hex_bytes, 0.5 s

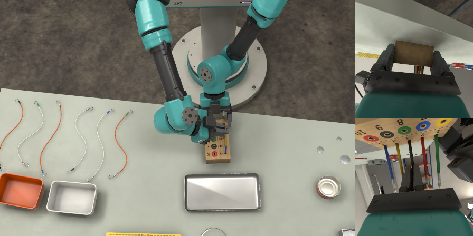R 45 1345 536, 82 58 2, -3 0 100, 5. L 27 1430 601, 2 78 -62, 100 0 3, 80. Camera 2260, -7 92 40, 100 7 0

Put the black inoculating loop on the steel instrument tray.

79A7FD7B6800800800FFF80080080080080080041B
